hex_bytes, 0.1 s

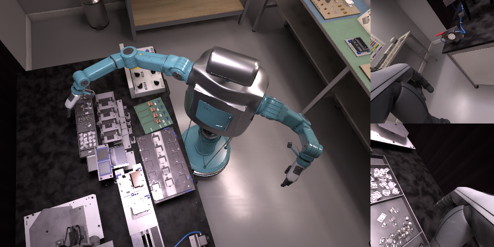R -542 1258 689, 0 100 0, -75 0 -66, 70, tips 15 -11 123, 15 104 124, 7 44 74. L 580 1210 305, 0 100 0, 44 0 90, 39, tips 15 -10 124, 15 -84 125, 6 -44 74. Base. Camera 1634, 5 89 44, 100 -6 0

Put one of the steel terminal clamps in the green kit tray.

89683E87A80180184C77180C82F7E88007B47F7800800800800800800800800800976800800800800800800800800800800800800
